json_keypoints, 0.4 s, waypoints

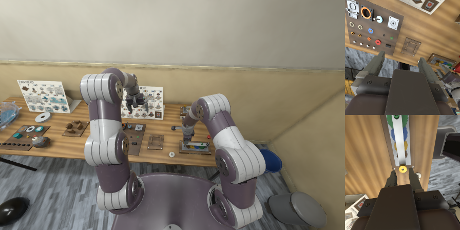R 414 -50 124, 1 -1 -100, -99 -10 -1, 34. L 502 269 306, 0 0 -100, 18 -98 0, 94. Base. Camera 19 9 861, 64 6 -77, 9 -100 0
{"right": {"points": [413.0, -48.9, 243.6, 441.5, -46.9, 123.9, 387.3, -52.6, 123.3]}, "left": {"points": [502.5, 269.0, 425.6, 512.2, 212.7, 305.7, 492.2, 324.9, 305.6]}, "base": [0.0, 0.0, 0.000]}

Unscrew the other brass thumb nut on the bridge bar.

{"right": {"points": [412.3, -46.7, 211.1, 440.7, -45.8, 91.4, 386.3, -47.6, 90.8]}, "left": {"points": [503.6, 268.5, 425.3, 513.2, 212.3, 305.3, 493.1, 324.5, 305.3]}, "base": [0.2, 0.0, 0.000]}
